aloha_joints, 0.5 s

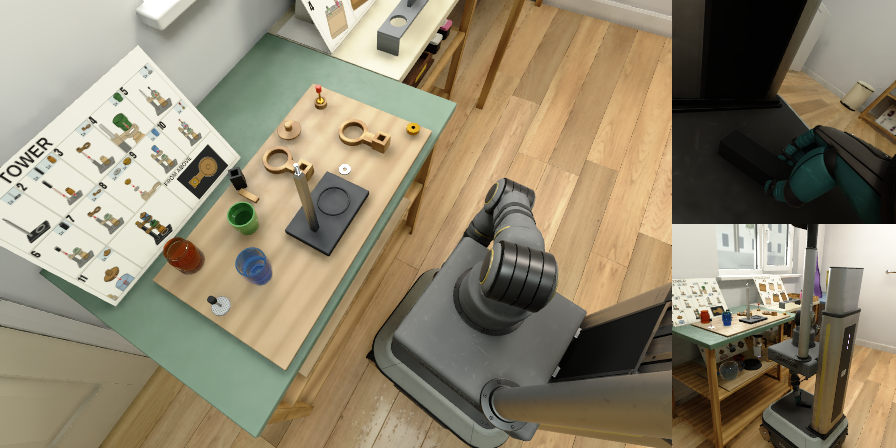R joints 71 113 12 101 -86 32 -90, 46 3 273, -25 -15 -96, -50 87 0, 21, tips 13 22 104, 17 55 105, 4 56 105. Torso joints 329. Base. Camera 137 320 1486, 33 -29 -90, -77 -64 -8
[1.234, 1.967, 0.212, 1.771, -1.499, 0.555, -1.578, 0.26, 0.013, 0.022, 0.104, 0.017, 0.055, 0.105, 0.004, 0.056, 0.105, 0.329, 0.000, 0.000, 0.000]

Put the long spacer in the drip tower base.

[1.229, 1.930, 0.215, 1.820, -1.497, 0.556, -1.560, 0.07, 0.015, 0.042, 0.098, 0.017, 0.042, 0.101, 0.004, 0.048, 0.102, 0.329, 0.000, 0.000, 0.000]
